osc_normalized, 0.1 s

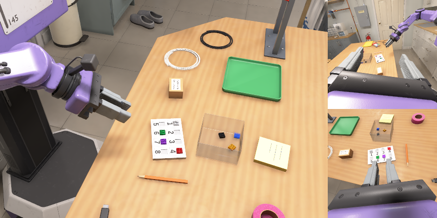R 506 -176 982, 70 36 -62, 45 -89 0, 22. L 448 243 1146, 20 -98 -7, -93 -17 -32, 94. Camera 767 -594 1482, -26 65 -71, 92 39 2

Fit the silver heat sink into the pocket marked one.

[0.000, 0.000, 0.000, 0.000, 0.000, 0.000, 0.53, 0.000, 0.000, 0.000, 0.000, 0.000, 0.000, -1.00]
